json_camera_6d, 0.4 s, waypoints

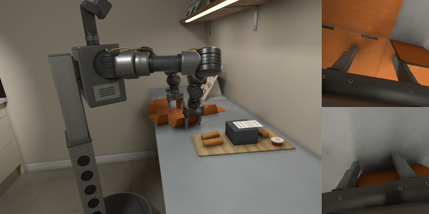R 181 101 1142, 2 88 47, -94 18 -30, 70. L 109 17 1431, 10 96 24, 94 -18 30, 78. Base. Camera 490, -8 -95 -31
{"right": {"position": [0.181, 0.101, 1.142], "rotation": [0.347, 0.430, -0.833, -0.938, 0.180, -0.297], "gripper": 0.070}, "left": {"position": [0.109, 0.017, 1.431], "rotation": [-0.332, -0.196, 0.923, 0.937, -0.177, 0.300], "gripper": 0.078}, "base": [0.000, 0.000, 0.000]}

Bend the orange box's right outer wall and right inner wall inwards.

{"right": {"position": [0.173, 0.094, 1.170], "rotation": [0.346, 0.432, -0.833, -0.938, 0.173, -0.300], "gripper": 0.070}, "left": {"position": [0.110, 0.026, 1.435], "rotation": [-0.335, -0.191, 0.923, 0.936, -0.179, 0.303], "gripper": 0.078}, "base": [0.000, 0.000, 0.000]}
